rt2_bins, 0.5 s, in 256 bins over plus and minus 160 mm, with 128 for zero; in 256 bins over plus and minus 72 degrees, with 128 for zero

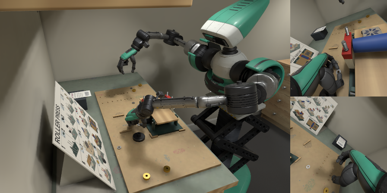R 527 -313 984, -1 0 -100, 100 0 -1, 44, tips 15 17 125, 23 76 125, 6 76 125, -10 40 66, -21 39 60. L 572 18 826, -21 -12 -97, -50 87 0, 5, tips 18 -32 107, 18 -60 108, 6 -45 63, -10 -42 56, -22 -42 51. Base. Camera 831 767 1415, -32 -82 -47, -93 36 1

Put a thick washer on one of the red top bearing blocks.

0 128 128 128 128 128 128 138 128 128 128 128 128 128 128 128 128 128 128 128 128 128 128 116 124 202 128 128 128 255 128 128 128 128 128 128 128 128 128 128 128 128 128 128 128 128 128 128
